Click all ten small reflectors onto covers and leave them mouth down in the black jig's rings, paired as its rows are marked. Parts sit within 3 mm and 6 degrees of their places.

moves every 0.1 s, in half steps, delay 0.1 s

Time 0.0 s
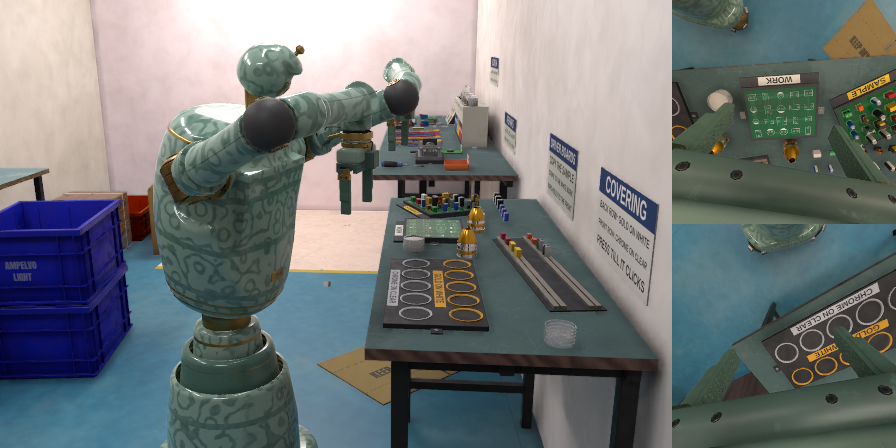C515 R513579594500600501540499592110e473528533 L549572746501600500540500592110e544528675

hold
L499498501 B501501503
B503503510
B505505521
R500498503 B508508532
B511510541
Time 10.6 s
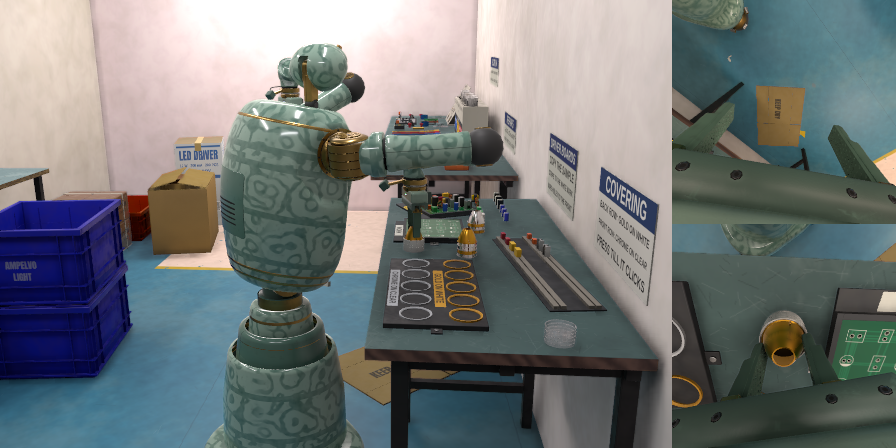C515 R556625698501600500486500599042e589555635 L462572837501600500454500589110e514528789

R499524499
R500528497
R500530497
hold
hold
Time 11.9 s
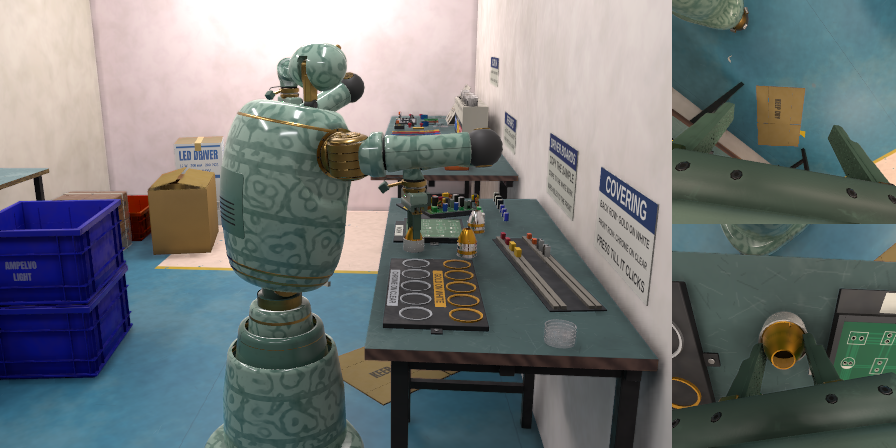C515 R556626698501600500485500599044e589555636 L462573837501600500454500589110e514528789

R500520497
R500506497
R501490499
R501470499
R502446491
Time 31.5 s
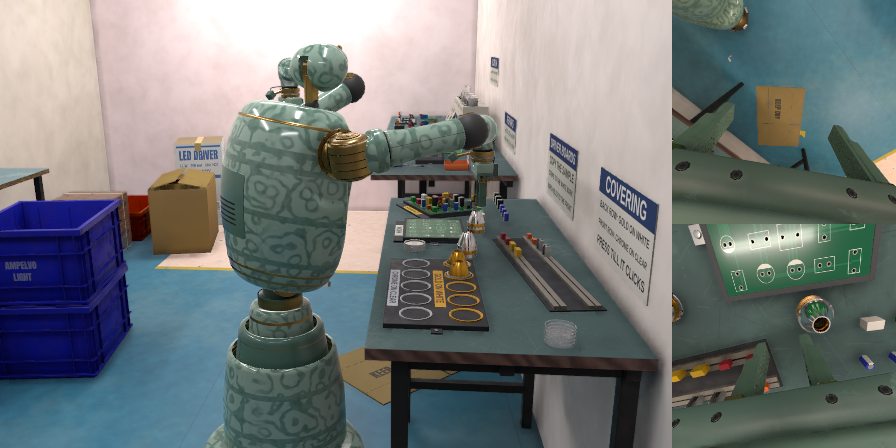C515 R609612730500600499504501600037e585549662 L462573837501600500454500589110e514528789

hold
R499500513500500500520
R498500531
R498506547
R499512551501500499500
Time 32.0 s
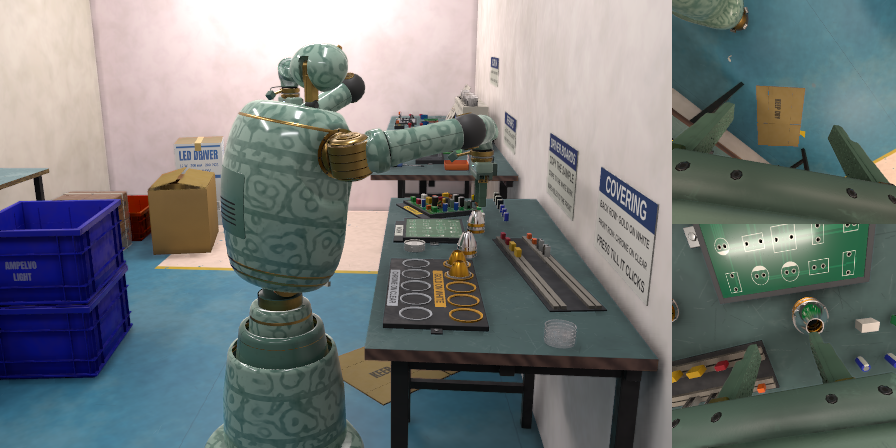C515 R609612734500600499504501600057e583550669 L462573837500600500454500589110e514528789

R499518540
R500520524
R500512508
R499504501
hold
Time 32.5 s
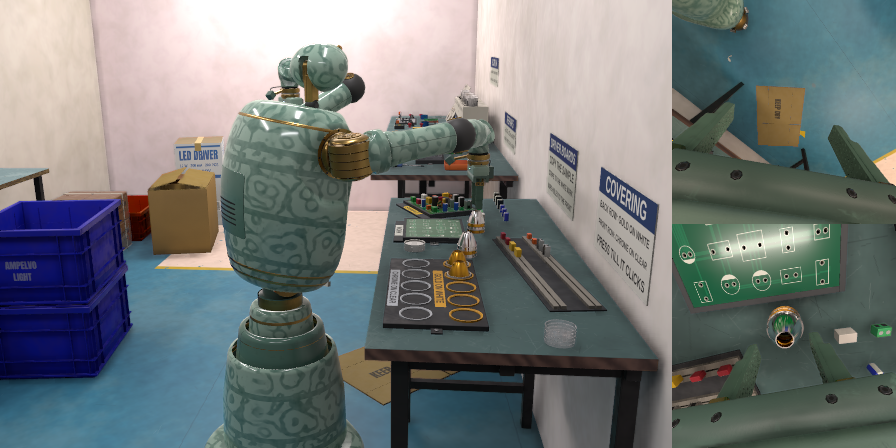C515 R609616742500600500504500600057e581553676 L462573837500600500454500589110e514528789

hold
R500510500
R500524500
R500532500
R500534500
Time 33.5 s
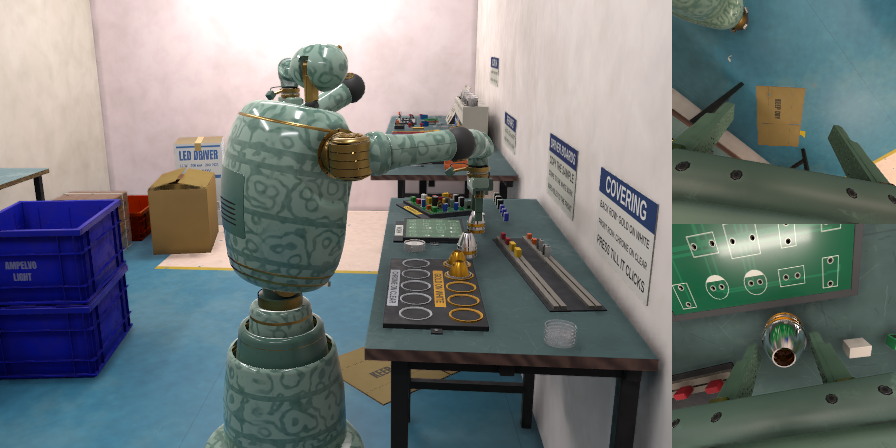C515 R609625742500600500504500600057e581559677 L462573837501600500454500589110e514528789

R500500500500500500481
hold
R499498499
hold
R499496499
R500484500500500500493
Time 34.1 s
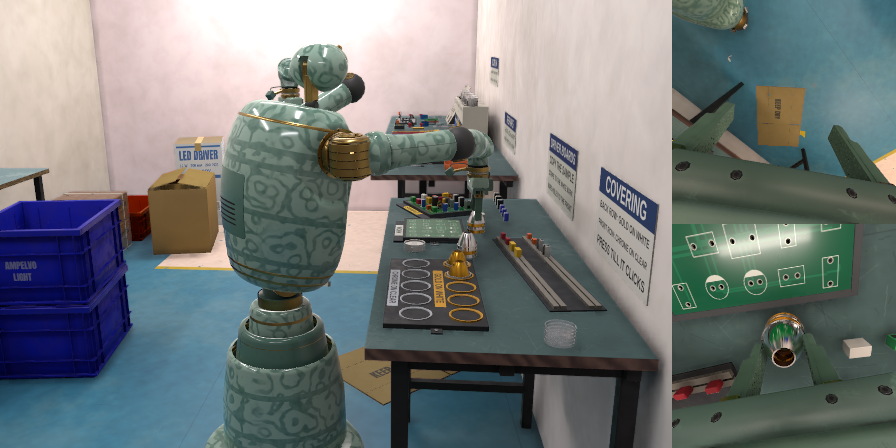C515 R609625742500600500504500600043e581558677 L462573837501600500454500589110e514528789

R500468500500500500504
R499454499
R500448492
R500454462500504500500
R500464429501508501500
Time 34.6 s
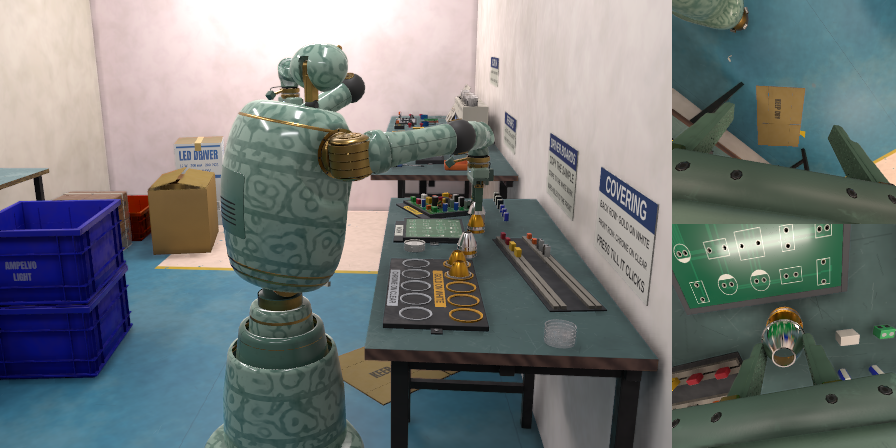C515 R609615741501600500504500600042e582551672 L462573837501600500454500589110e514528789

R498478405501512501500
R497490394499516501500
R498496390499518501500
R498500390499518501500
R498500390499518501500
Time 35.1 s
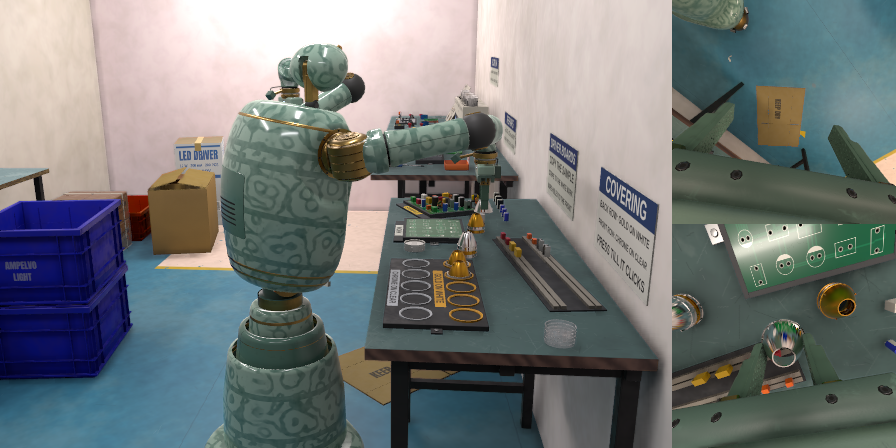C515 R610611714501600501518499598042e588547642 L462573837501600500454500589110e514528789

R498500390499516501500
R498500390499516501500
R497500388499518501500
R498500390499518501500
R498500392500518500500
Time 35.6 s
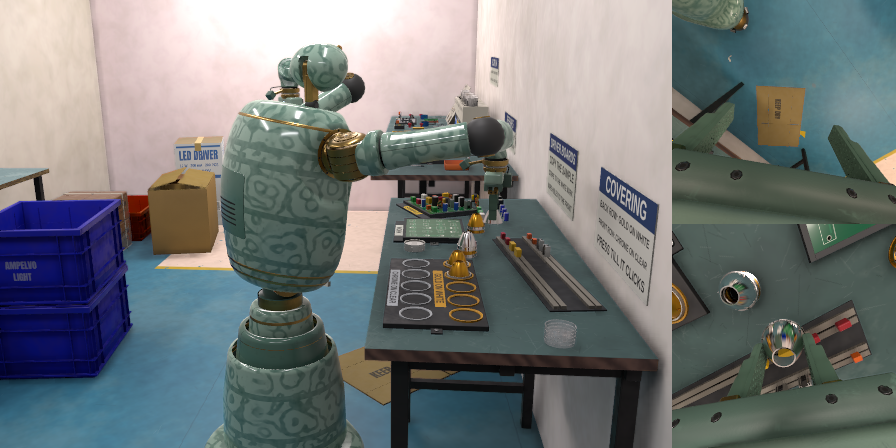C515 R610611684500600500533500594042e583547614 L462573837501600500454500589110e514528789

R498502390500518500500
R498500390499518501500
R497500388499518501500
R498500390499518501500
R500500388499518501500
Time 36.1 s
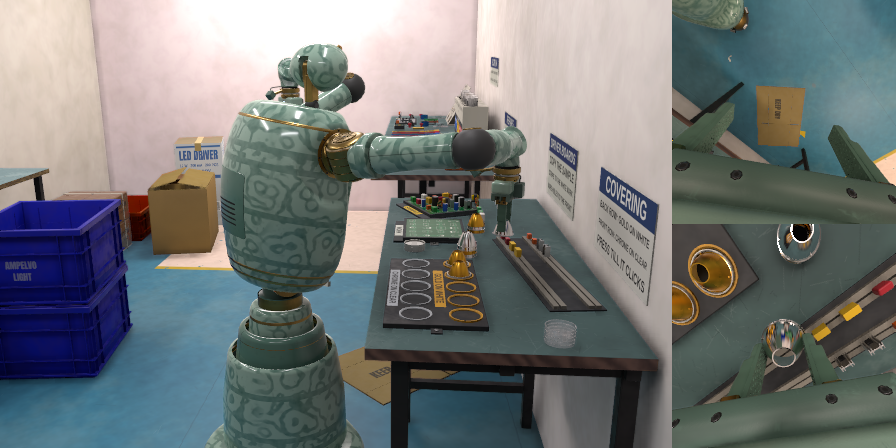C515 R610611655500600501549499587042e570552591 L462573837501600500454500589110e514528789

R500500388497518500500
R500500388499518499500
R500500391497518500500
R500498391497518500500
R500500388499518501500
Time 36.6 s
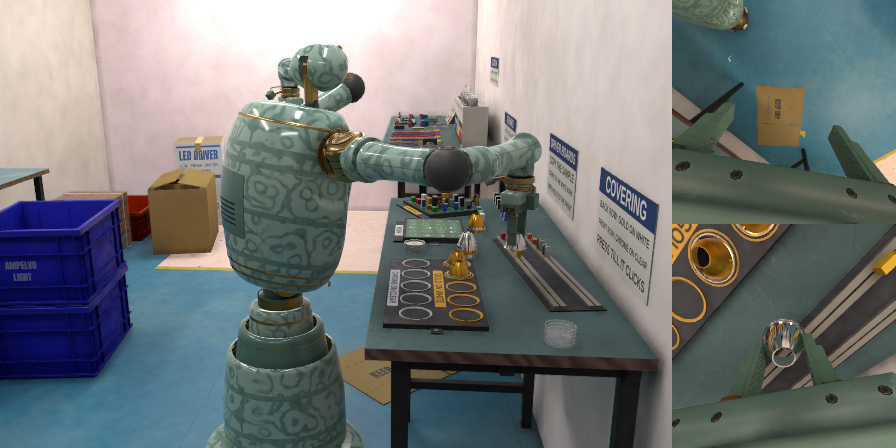C515 R610611625500600501562500578042e554560576 L462573837501600500454500589110e514528789

R501500390500516500500
R500500388499516499500
R500500388497518500500
R500500388497518500500e466518487
R501500387497518500500e474516490
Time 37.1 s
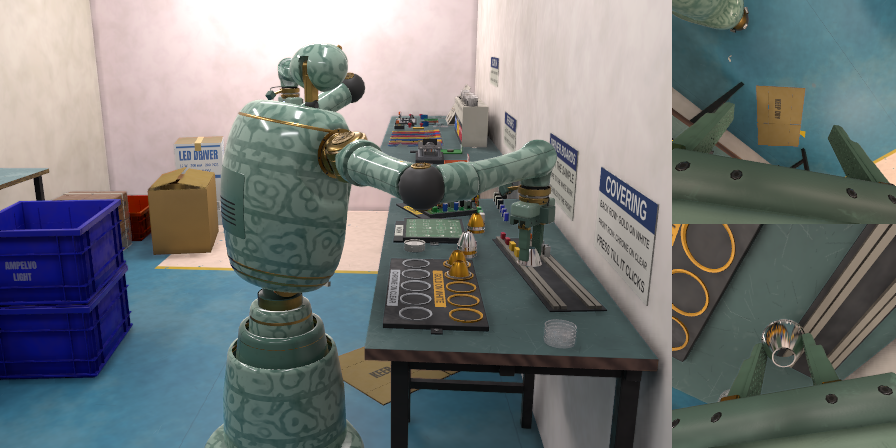C515 R610611595500600501574499567042e541565570 L462573837501600500454500589110e514528789

R500500388497518500500e480508492
R498500387497518500500e487498493
R500498388497518500500e496490496
R501502387497518500500e503484497
R500506391497518500500
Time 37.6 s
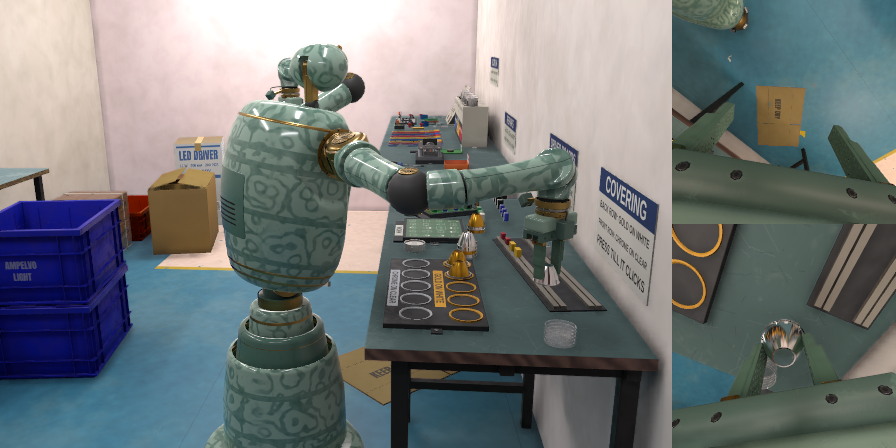C515 R610612565500600501584500554042e539565568 L462573837501600500454500589110e514528789

R500510405499518499500
R500516421499516499500
R499522448497514500500
R500524470497510500500
R499516486
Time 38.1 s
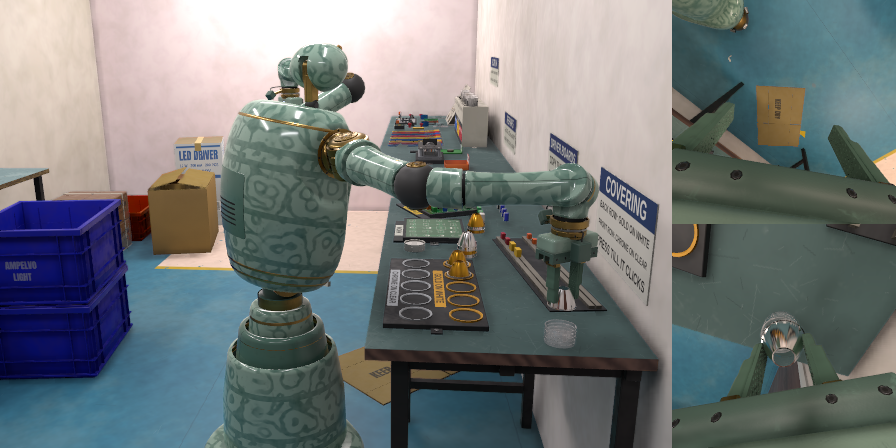C515 R610616545500600500591500541042e543563570 L462573837501600500454500589110e514528789

hold
hold
hold
R497518497
R494534495
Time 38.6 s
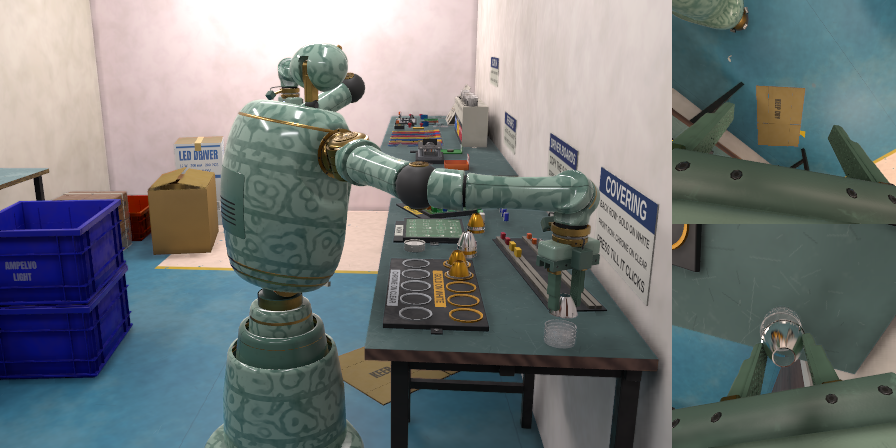C515 R610619544500600500592500540042e543563570 L462573837501600500454500589110e514528789

R494530495
R497518497
R499508501
R499504501
R499504499
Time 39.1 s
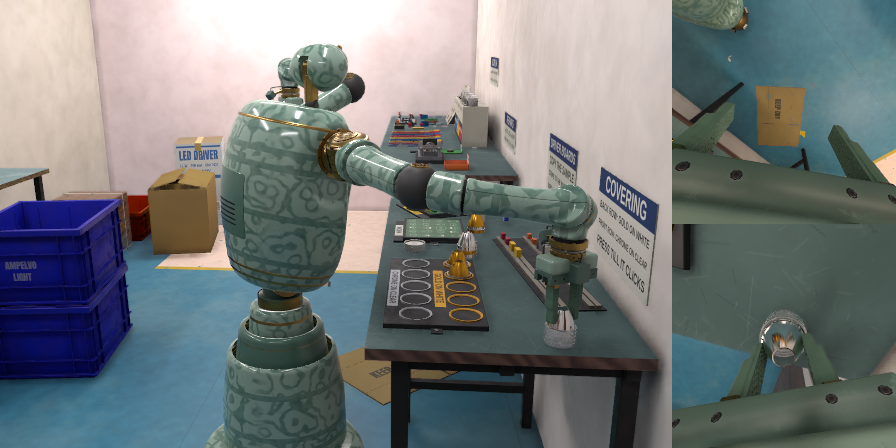C515 R609625543500600500592500540042e542564570 L462573837501600500454500589110e514528789

R499506499
R500506500
R500506500
R500510500
R500514500
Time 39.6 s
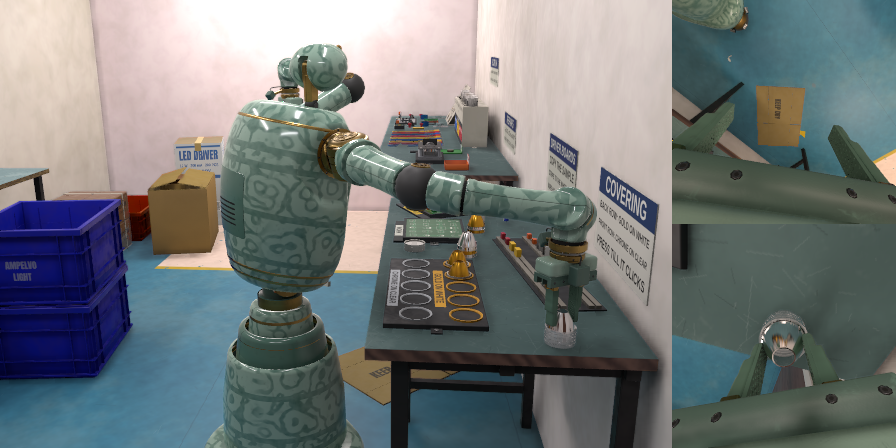C515 R609626543500600500592500540042e543564570 L462573837501600500454500589110e514528789

R499520499
R499524499
R499528499
R499530499
R499532499
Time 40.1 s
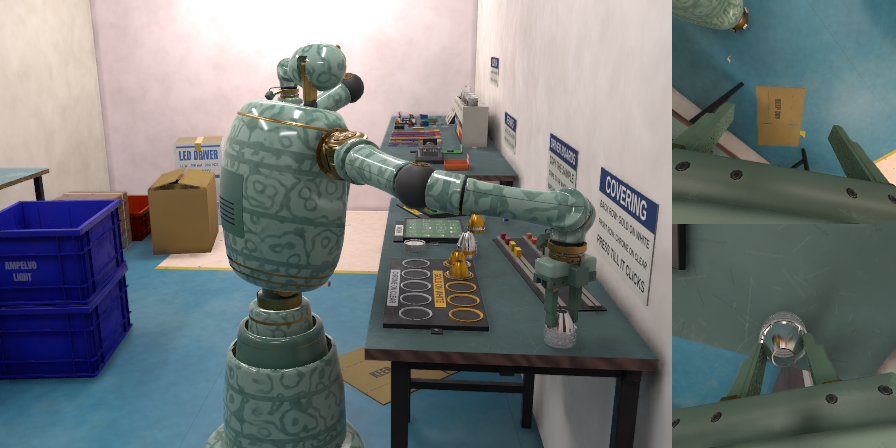C515 R609626544501600499592500540044e543564570 L462573838501600500454500589110e514528789

hold
hold
R500512497
R500494497501500501490
R500464497
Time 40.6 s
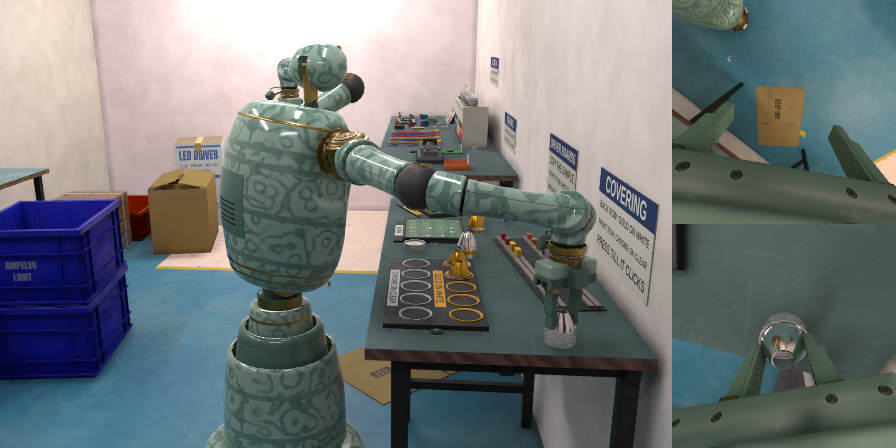C515 R610626543500600500592500540044e543564570 L462573837500600500454500589110e514529789

R500434500
R499426501e497494500
R499432501e503494500
R500448500
R500464500500502500500
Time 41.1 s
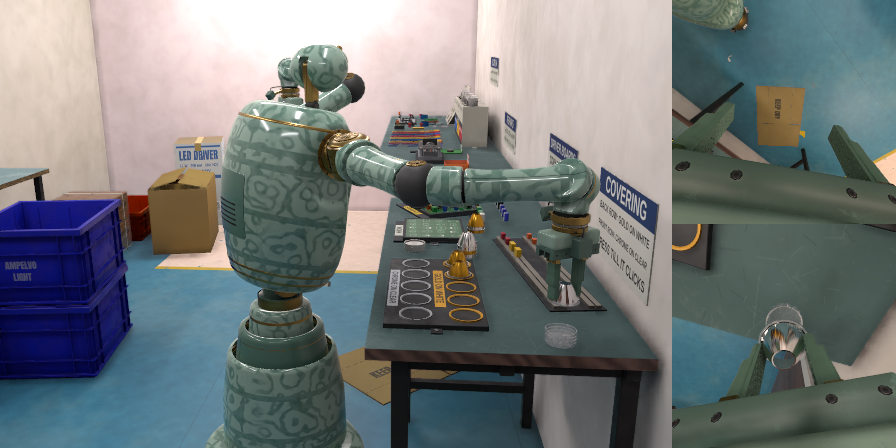C515 R610610543500600500592500540044e542562570 L462572837501600500454500589110e514528789

R499482499
R500494500
hold
hold
B500501500
B501509495
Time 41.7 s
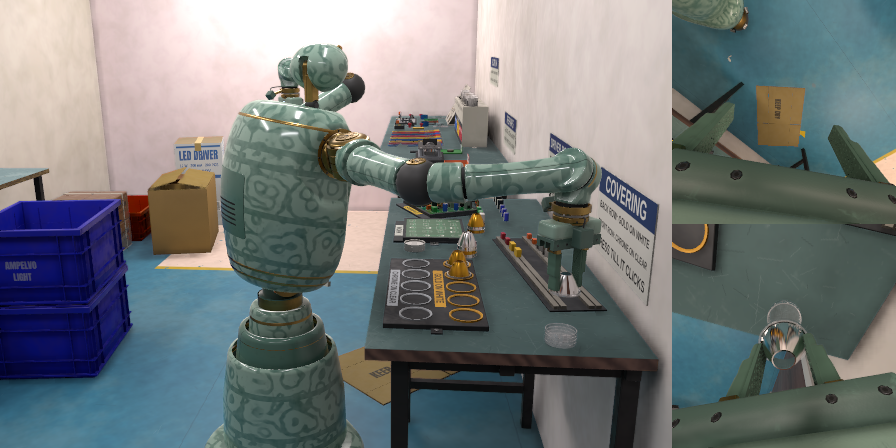C515 R609608543500600500592500539044e543562570 L462572837501600500454500589110e514528789

B502522486
B502537477
B503547471
B504552468
B504550469
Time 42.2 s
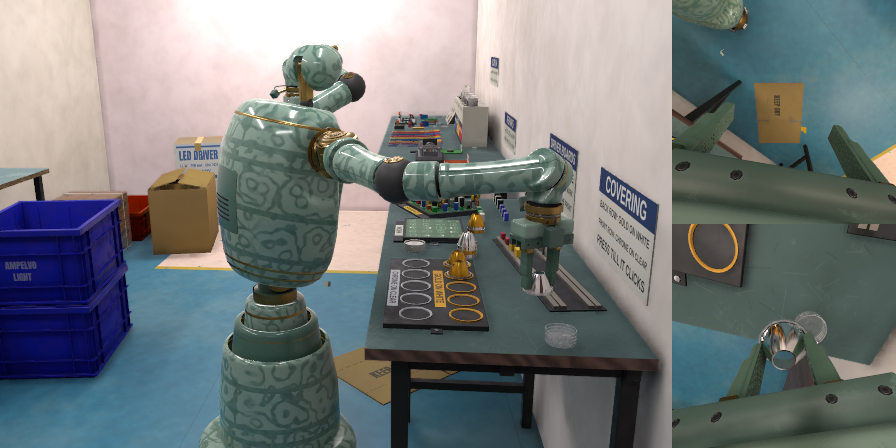C515 R595608548500600500594500533044e530562578 L466572850501600500459500591110e515528799

B504542474
B503531481
B501516490
hold
hold
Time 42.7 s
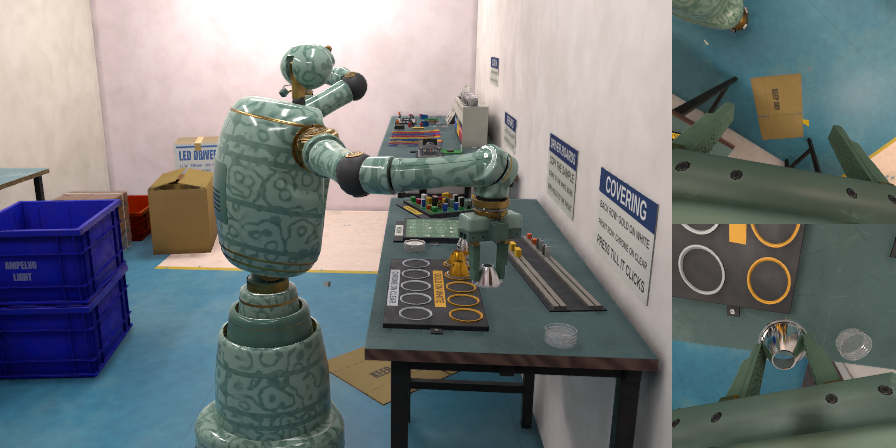C515 R575607556500600500597500525044e513562591 L473573868501600500467500594110e517528812

hold
hold
hold
hold
hold
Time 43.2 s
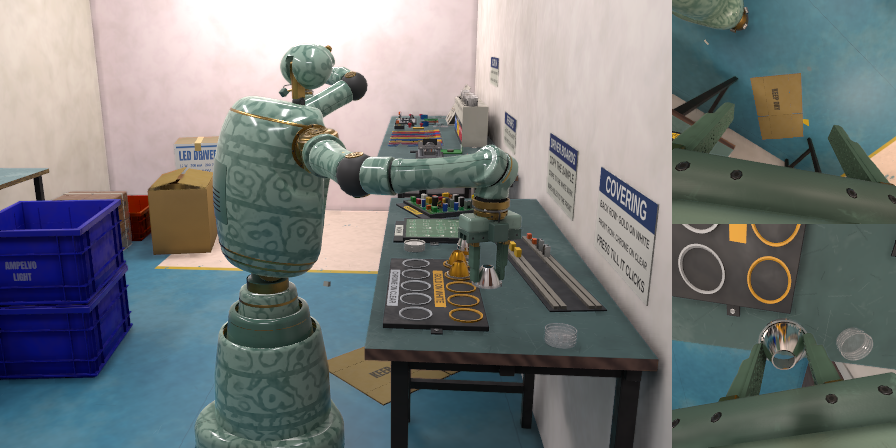C515 R575608555500600500597500525044e513562591 L473573867501600500467500594110e517528812

hold
hold
R488502508
R472506515
R453510525e434498489
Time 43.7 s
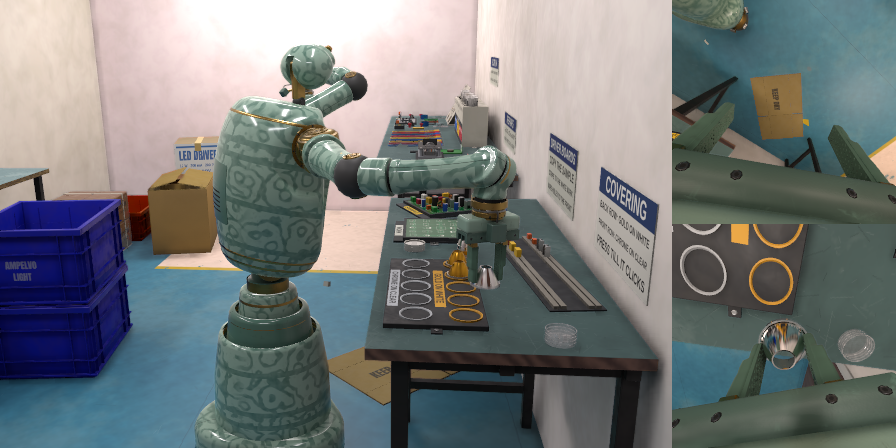C515 R573608557500600500597500525044e509562590 L473573867501600500467500594110e517528812

R439514534e419490488
R429514541e409490492
R423518546e407504498
R420524546e408516505
R424530544
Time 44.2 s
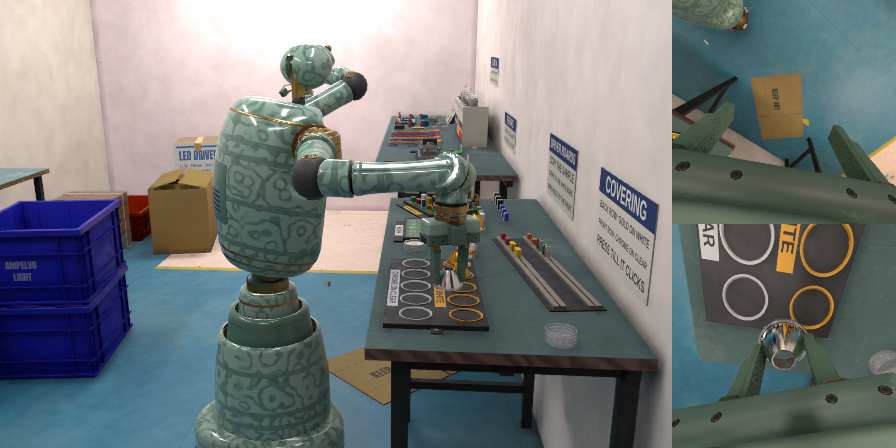C515 R554613567501600499597500525044e484563589 L473573867501600500467500594110e517529812

R438536538
R453538527
R472536515
R488528508
R494516503
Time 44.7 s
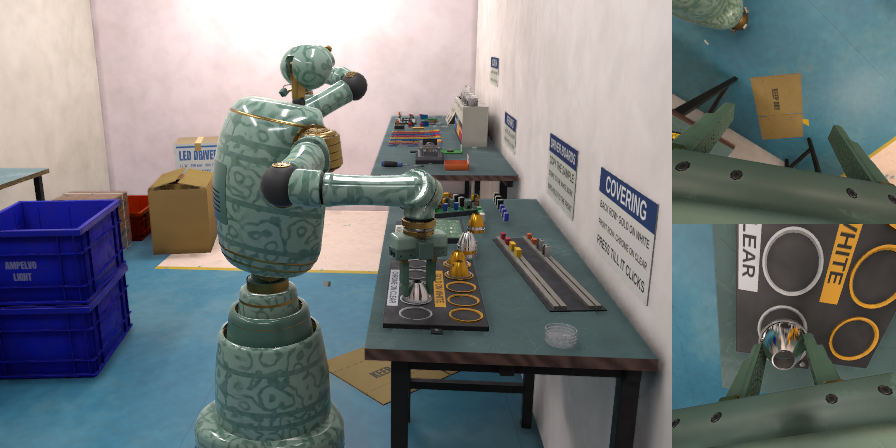C515 R543623574500600500597500525044e473567591 L473573867501600500467500594110e517528812

hold
hold
hold
R501516499e499514501
R501532499e504522501
R500530500
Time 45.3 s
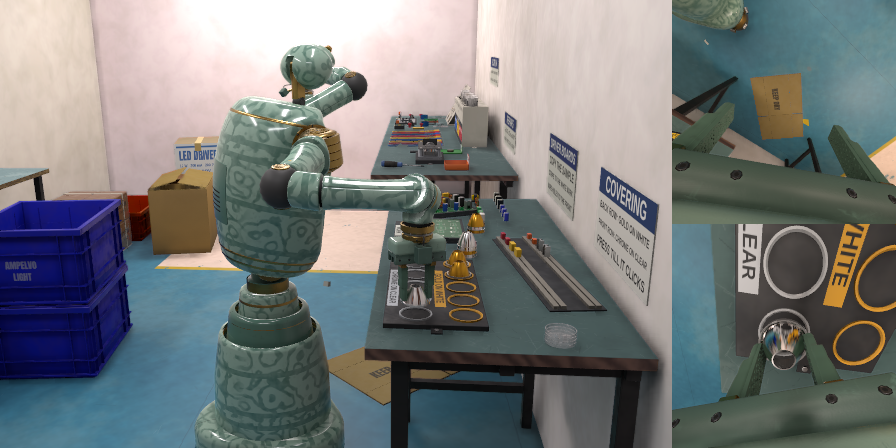C515 R543626573500600500597500525044e473569591 L473573867501600500467500594110e517528812

R499520501
R497510500
R499504499500500500513
hold
R500500500
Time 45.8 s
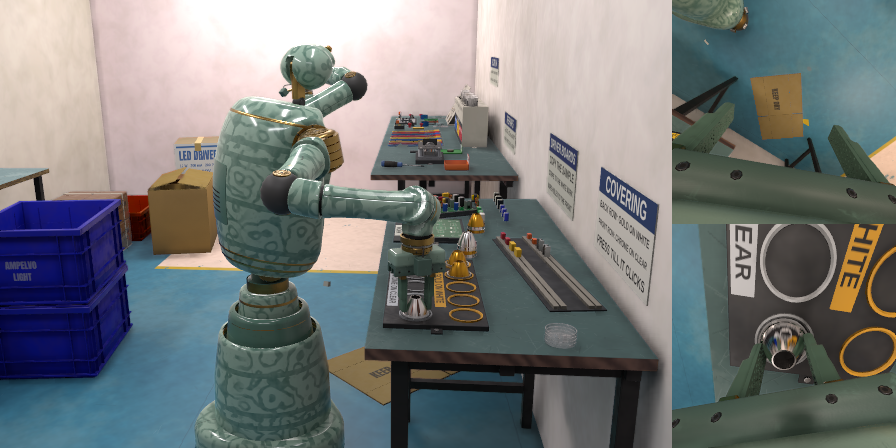C515 R543630573500600500597500525057e473570591 L473572867501600500467500594110e517528812

hold
R499498501
R500486500
R500472500
R500462500
R502456504e499486499
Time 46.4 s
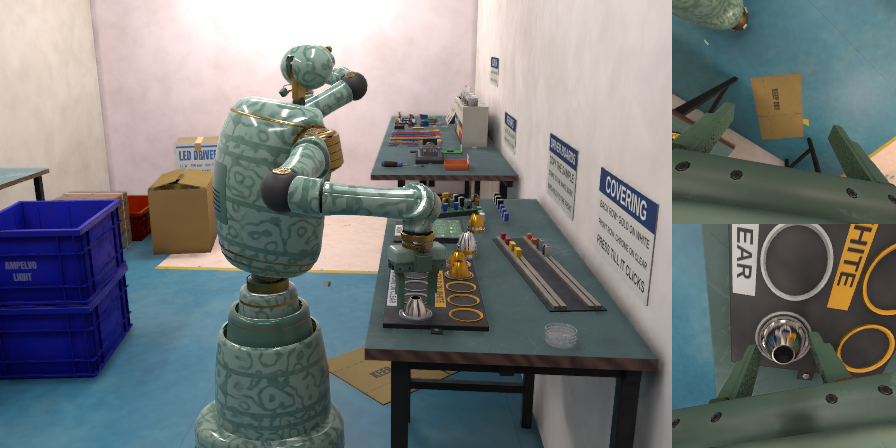C515 R543626573500600500597500525057e473568591 L473573867501600500467500594110e517528812

R508452524500496500500e501490499
R517452546500494500500
R528466572501490501500
R536480591501486501500
R539490596501484499500e537506493
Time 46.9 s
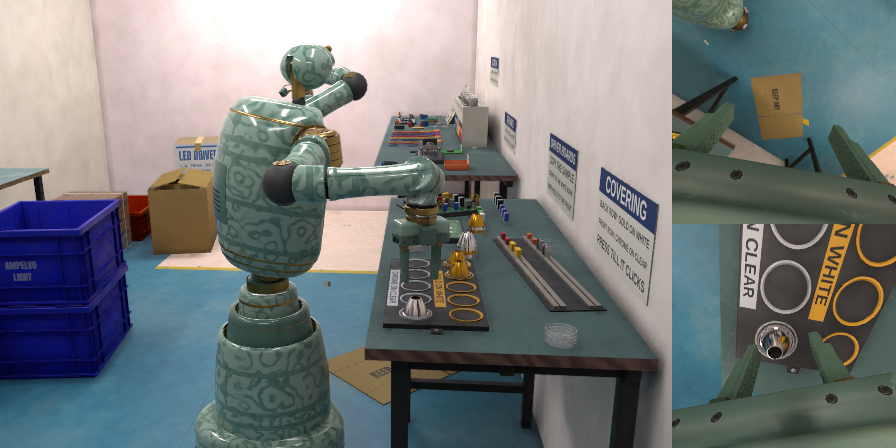C515 R548615586500600500595500531057e477564590 L473573867501600500467500594110e517528812

R538496598501484499500e542510493
R539500599501484499500e555506494
R539500599500486500500e565506495
R538500600501486501500
R539498599503484500500
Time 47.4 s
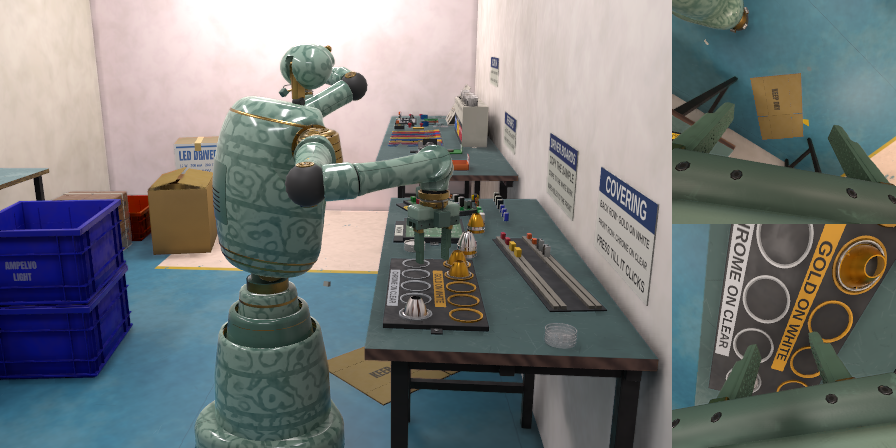C515 R558614613500600499590500545057e493566589 L473573867500600500467500594110e517528812

R539500599501484499500
R539500599501484499500
R539500599501484499500
R538498598501484501500
R539498599501484501500
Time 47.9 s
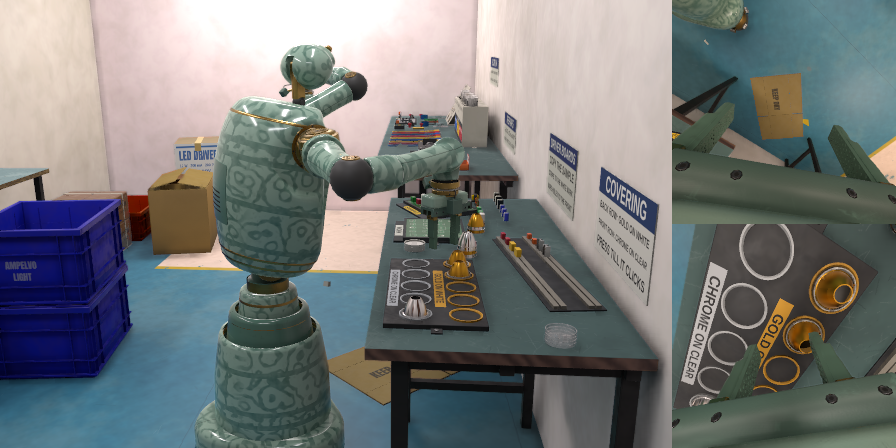C515 R569614640500600499582500558057e518561593 L473573867501600500467500594110e517528812

R539500599501486499500
R539500599501486499500e595474550
R541500597501484499500e590476559
R542498599501484499500
R539500599503484500500
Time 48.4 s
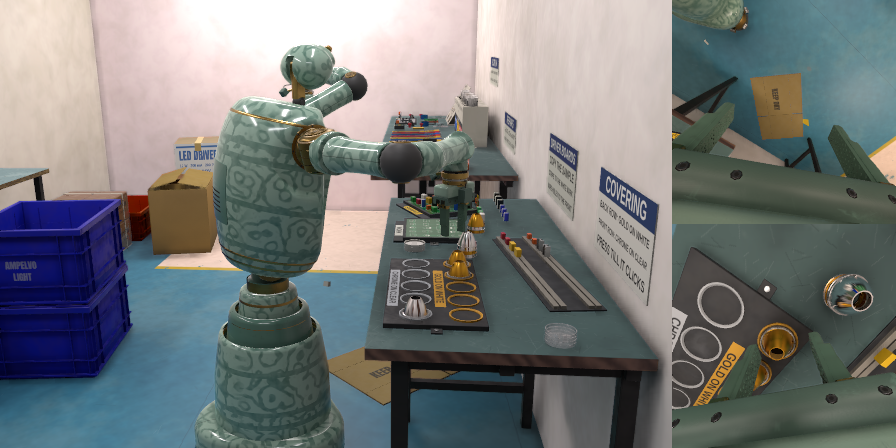C515 R579614667500600499573501569057e544556608 L473573867501600500467500594110e517528812

R541500600501484499500
R541500597501486499500
R541498597501486499500
R542498599501484499500
R542500599501484499500
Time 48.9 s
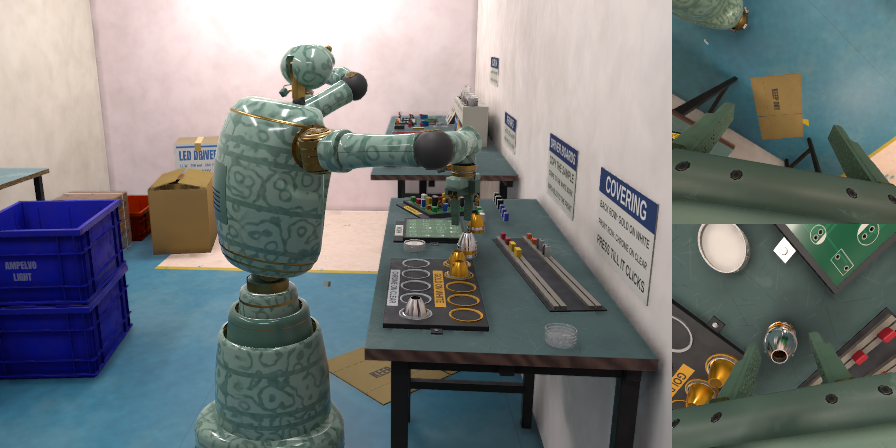C515 R590614694500600499562501579057e562553632 L473573867501600500467500594110e517528812

R542500599501484499500
R542498599501484499500
R542498599501486499500
R541500597501486499500
R541502597501484499500
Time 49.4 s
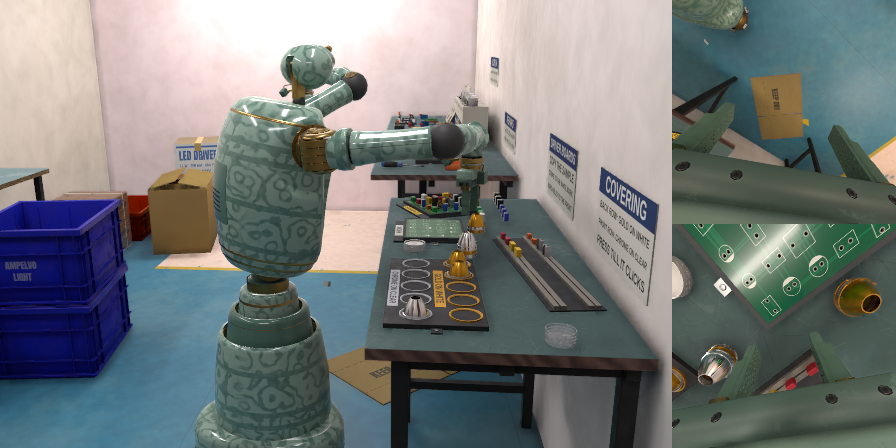C515 R601614722499600499550501587057e570553660 L473573867501600500467500594110e517528812

R537504586501484499500
R533506571503484497500
R525508550503488497500
R515512531500492497500
R509508514
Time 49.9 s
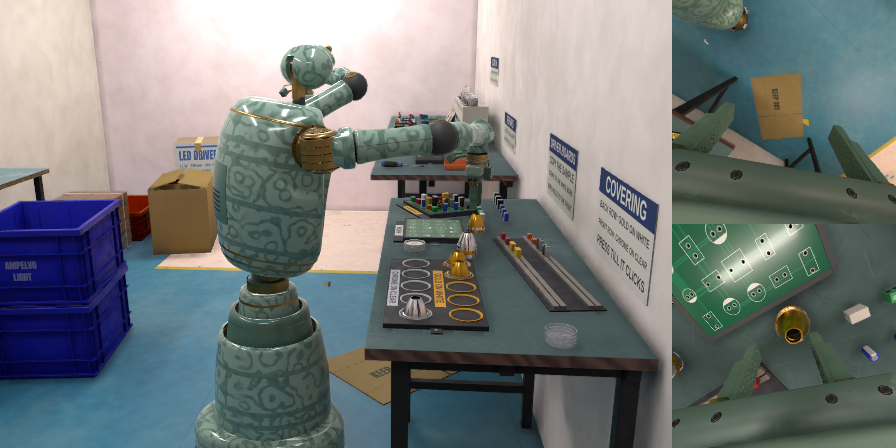C515 R608616741499600500538500592057e569555682 L473573868501600500467500594110e517528812

R503502503501498499500
hold
hold
R501514499
R503528497
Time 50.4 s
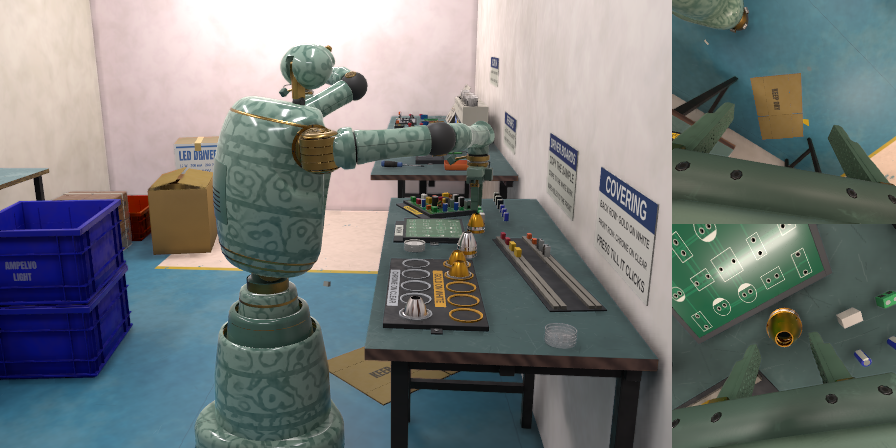C515 R609617742500600500537500593057e569557682 L473573867501600500467500594110e517528812

R503538497
R501542499
R497532500
R497520500
R499510499
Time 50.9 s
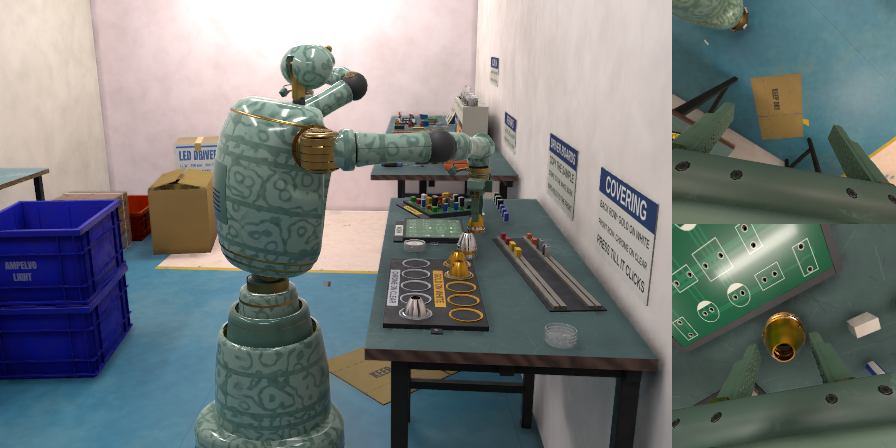C515 R609627742500600500537500593057e569562683 L473573867501600500467500594110e517528812

hold
R500500500
R500498500500500500481
hold
hold
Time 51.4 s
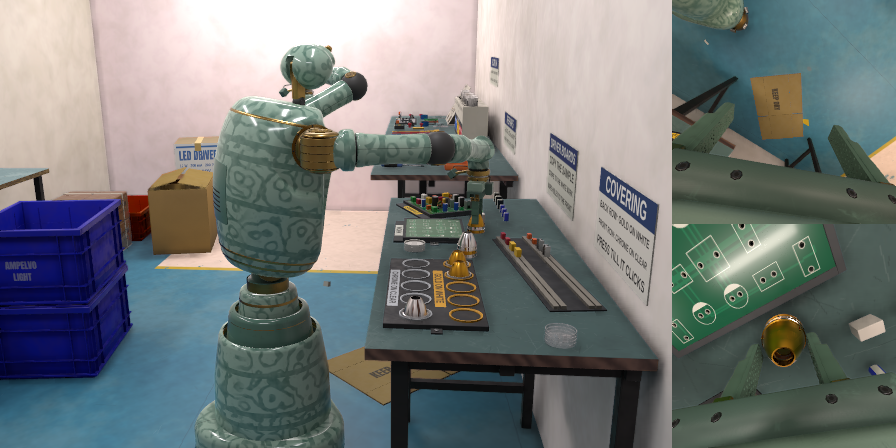C515 R610628742500600500537500593043e569562683 L473573867501600500467500594110e517528812

hold
R499496499500500500493
R499484499500500500504
R500468500
R499454501
R493448496
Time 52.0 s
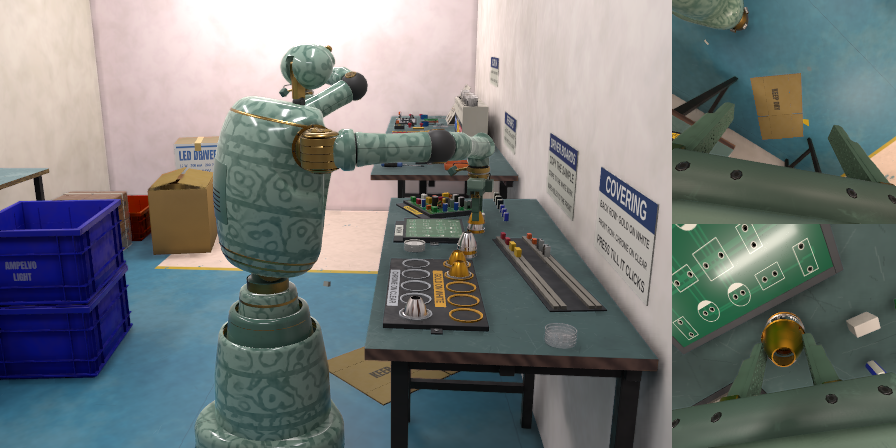C515 R610623742500600500537500593043e569558682 L473573867501600500467500594110e517528812

R469456474
R443468453
R422482437
R414492429
R412498427
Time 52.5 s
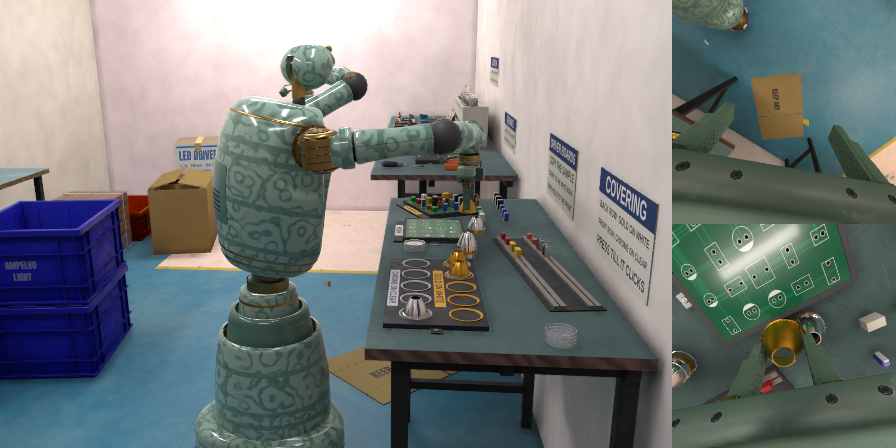C515 R597614731501600500537499593043e570552661 L473573867501600500467500594110e517528812

R409502427
R411502429
R411502429
R409504427e474514422
R412508430500500503500e470516423
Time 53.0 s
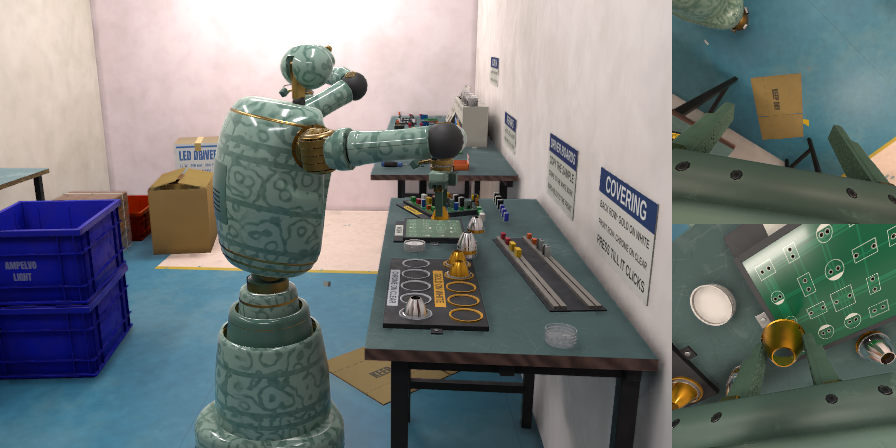C515 R573615712501600500537499593043e565553638 L473573867501600500467500594110e517528812

R424516438
R437526450
R459530468
R480528484
R491518495
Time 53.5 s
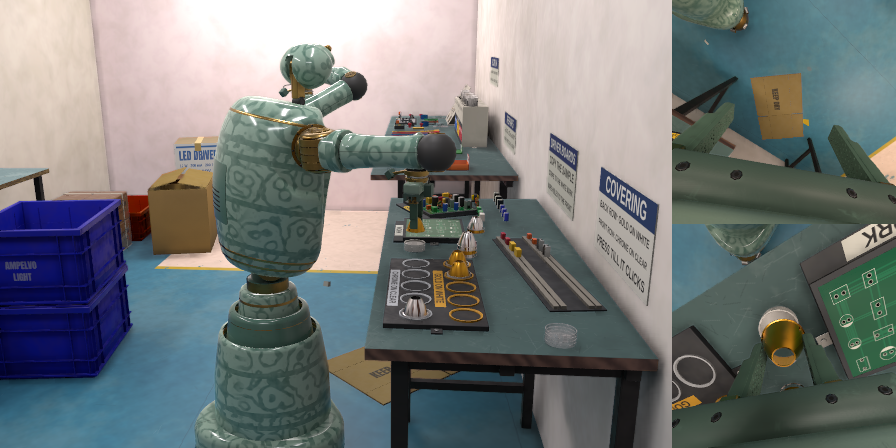C515 R557621699501600500537500593043e559557627 L473573867501600500467500594110e517528812

hold
hold
hold
R503514497
R506528497
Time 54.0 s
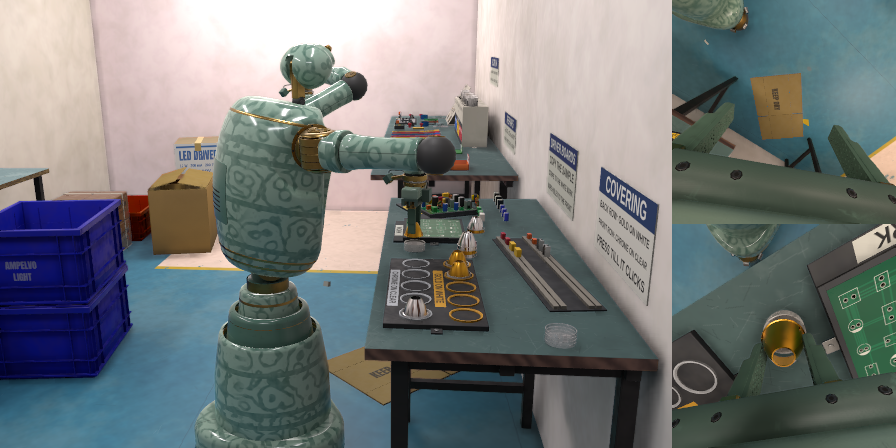C515 R557624698500600500537500593043e559558626 L473573867501600500467500594110e517528812

R504526498
R500514500
R500508500500500500500
R499506499
R499504499
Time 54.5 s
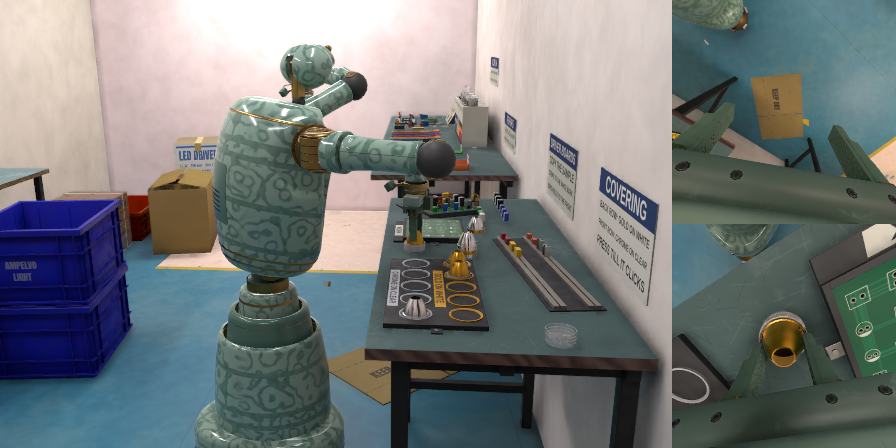C515 R558628698500600500537500593043e559560627 L473573867501600500467500594110e517528812

R499504501
R499506501
R500506500
R499510499
R499516499
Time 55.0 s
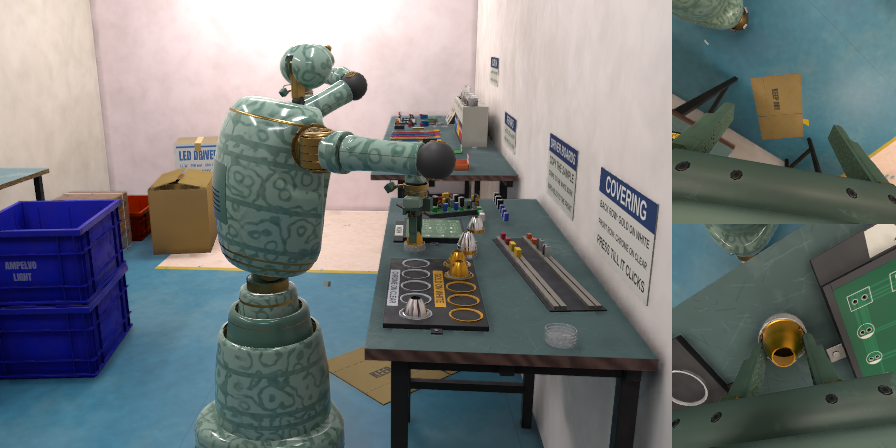C515 R557629698500600500537500593043e560561627 L473573867501600500467500594110e517528812

R499520499
R499526499
R499530499
R499532499
R499532499
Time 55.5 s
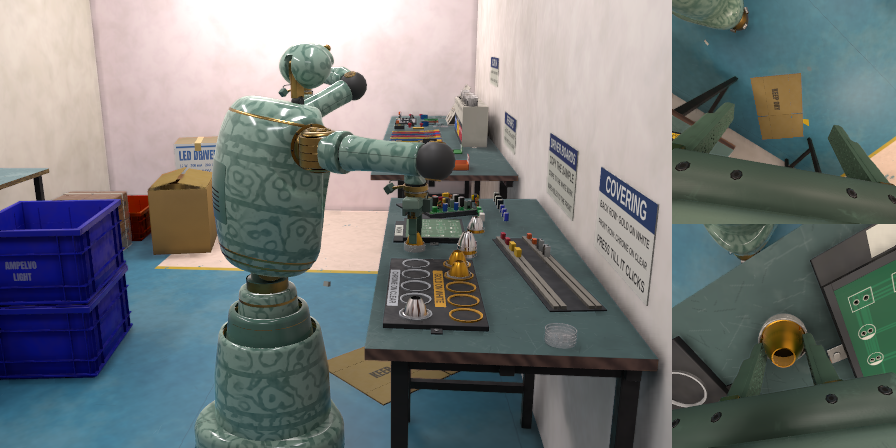C515 R557630698501600500537500593044e560561627 L472573867501600500467500594110e517528812

hold
hold
hold
R500512497
R500494497
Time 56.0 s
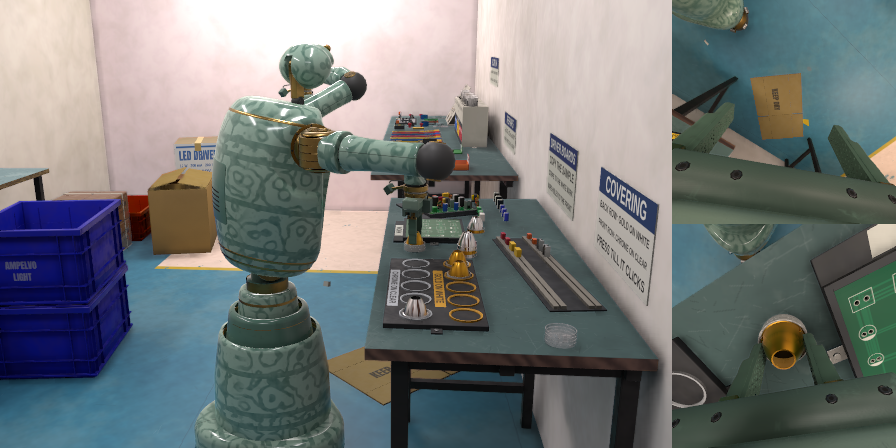C515 R557630698501600500537500593044e560561627 L473573867501600500467500594110e517529812

R500468500
R500446494
R504438469500504500500
R512444440500506500500
R516462414500508500500
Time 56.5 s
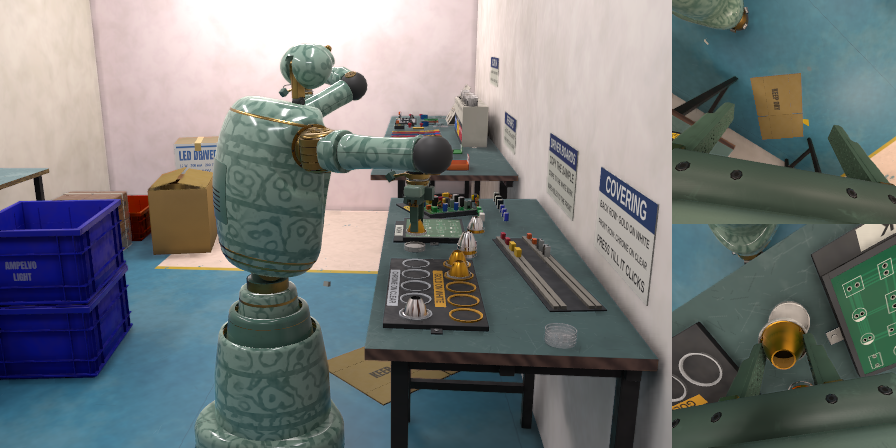C515 R559617691501600501539499592044e554556619 L473573868501600500467500594110e517528812

R517482399499508501500
R517494393499508501500
R520498393497508500500
R521500392497508500500
R522500390497508500500
